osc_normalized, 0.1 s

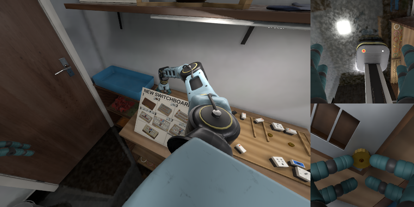R 433 -642 42, 2 -3 -100, 76 65 0, 18, tips 18 -18 108, 19 17 108, -19 12 111, -19 -14 107. L 523 141 271, 0 0 -100, 0 -100 0, 112, tips 19 66 131, 19 -66 131, -19 -66 131, -19 66 131. Base. Head -54 46. Camera 102 -68 626, 40 -57 -72, -81 -58 0

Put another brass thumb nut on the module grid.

[-0.020, -0.004, -0.006, 0.011, 0.002, -0.294, 0.94, 0.000, 0.000, 0.000, 0.000, 0.000, 0.000, 0.000, 0.000, 0.000, 0.000, 0.000, 0.000, 0.000, 0.000, 0.000, 0.000, 0.000, 0.000, -1.00, 0.000, 0.000, 0.000, 0.000, 0.000, 0.000, 0.000, 0.000, 0.000, 0.000, 0.000, 0.000, 0.000, 0.000, 0.000, 0.000, 0.000]
